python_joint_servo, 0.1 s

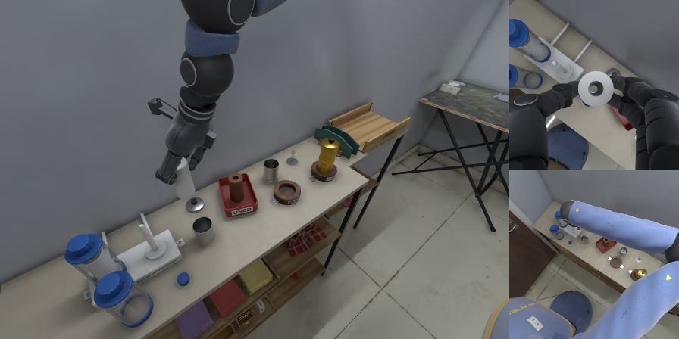R joints 112 21 -109 117 -62 -11 -112, 740 64 266, 40 19 -90, 44 -90 0, 38, tips 0 -31 176, 15 30 178, -15 29 178. Torso joints 783. Base. Camera 332 200 620, 55 -50 -68, -68 -73 -1
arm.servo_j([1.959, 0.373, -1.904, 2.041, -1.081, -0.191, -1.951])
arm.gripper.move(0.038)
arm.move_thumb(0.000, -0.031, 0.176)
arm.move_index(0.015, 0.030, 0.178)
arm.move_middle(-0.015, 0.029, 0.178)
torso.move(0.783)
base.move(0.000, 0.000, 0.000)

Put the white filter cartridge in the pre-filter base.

arm.servo_j([1.941, 0.315, -1.886, 1.984, -1.037, -0.171, -2.053])
arm.gripper.move(0.023)
arm.move_thumb(0.000, -0.012, 0.170)
arm.move_index(0.015, 0.016, 0.174)
arm.move_middle(-0.015, 0.015, 0.174)
